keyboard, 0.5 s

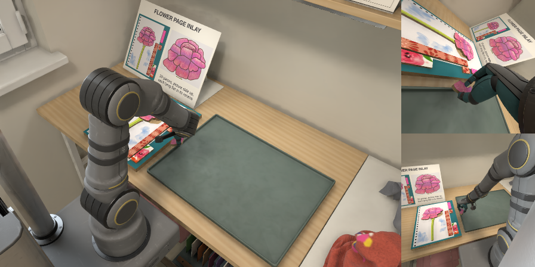R -65 792 757, -1 100 5, -18 -5 98, 9, tips 13 24 104, 13 54 106, 6 36 59. Base. Camera 845, 1 71 71, 100 -1 0

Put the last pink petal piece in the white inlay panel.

> a51 f3 w72 i1 e15 x9
